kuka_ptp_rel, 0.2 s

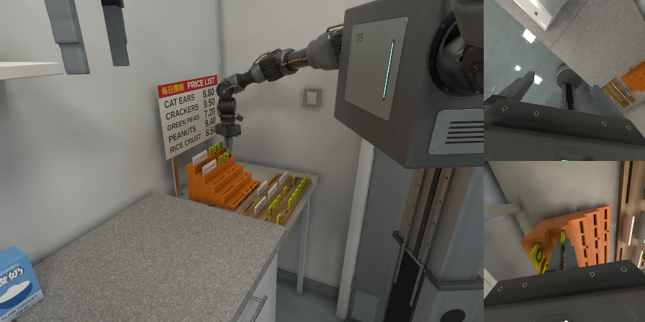R joints 69 66 -96 53 -64 8 -162, 438 -685 974, 0 0 -100, -88 48 0, 5. L joints 140 13 -133 80 -74 52 145, 563 220 1422, 0 0 -100, 0 -100 0, 110. Torso joints 938. Base. Camera 405 584 1435, -2 -92 -38, -100 3 -2

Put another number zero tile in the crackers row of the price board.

R: PTP_REL {A1 -0.81, A2 -0.34, A3 0.01, A4 -0.27, A5 0.80, A6 0.13, A7 0.18}
R: GRIP(0.0)
L: PTP_REL {A1 0.04, A2 0.10, A3 0.04, A4 0.12, A5 0.01, A6 -0.06, A7 0.04}
